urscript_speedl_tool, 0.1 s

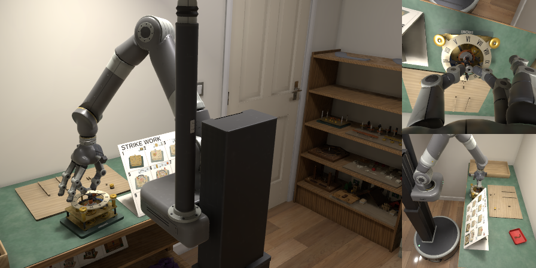R -407 692 1267, -5 100 -4, -66 -6 -75, 14, tips 0 -20 176, 30 96 176, 0 18 178, -30 95 176. Base. Camera 842, 1 35 94, 100 -3 0

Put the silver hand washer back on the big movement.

speedl(in_tool([0.001, -0.011, 0.021, 0.00, 0.00, 0.00]), a=5)
rq_move(255)
set_thumb([0.000, 0.000, 0.000])
set_index([0.000, 0.000, 0.000])
set_middle([0.000, 0.000, 0.000])
set_ring([0.000, 0.000, 0.000])
set_base([0.000, 0.000, 0.00])
